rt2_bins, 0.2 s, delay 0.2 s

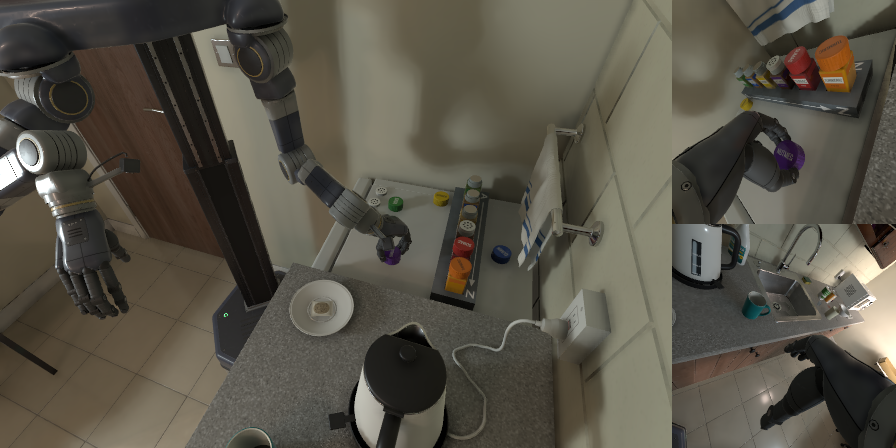R 425 -160 302, 0 0 -100, 100 0 0, 96, tips 15 -12 123, 21 106 124, 4 106 125, -13 107 122, -28 104 102. L 376 400 74, 0 0 -100, 22 -98 0, 40, tips 15 -18 124, 24 -72 126, 6 -73 125, -10 -40 60, -21 -40 54. Base. Camera 910 113 791, -68 18 -71, 32 94 -7

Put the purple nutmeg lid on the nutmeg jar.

0 128 128 128 128 128 128 0 128 128 128 128 128 128 128 128 128 128 128 128 128 128 128 133 165 147 128 128 146 188 128 128 128 128 128 128 128 128 128 128 128 128 128 128 128 128 128 128
